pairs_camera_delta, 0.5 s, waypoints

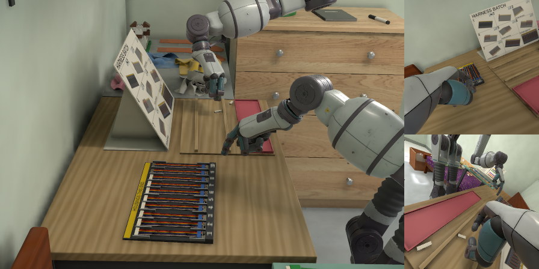R 37 -121 1779, -2 93 37, 32 36 -88, 8, tips 24 38 132, 26 78 135, 8 54 92. L 137 58 1350, 0 77 64, 100 2 -2, 0, tips 44 -96 117, 40 -136 150, 7 -50 81. Base. Camera 697, 3 -91 -42

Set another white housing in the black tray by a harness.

R: position x=+2 y=+16 z=+6 rotation rx=+0.6 ry=-5.6 rz=-3.2 grip=+3 thumb thumb_x=+0 thumb_y=-2 thumb_z=+1 index index_x=-1 index_y=+3 index_z=+0 middle middle_x=+0 middle_y=+0 middle_z=+1 | L: position x=+0 y=+0 z=+0 rotation rx=+0.1 ry=+0.0 rz=+0.0 thumb thumb_x=+0 thumb_y=+0 thumb_z=+0 index index_x=+0 index_y=+0 index_z=+0 middle middle_x=+0 middle_y=+0 middle_z=+0 | base forward=+0 left=+0 turn_left=+0.0
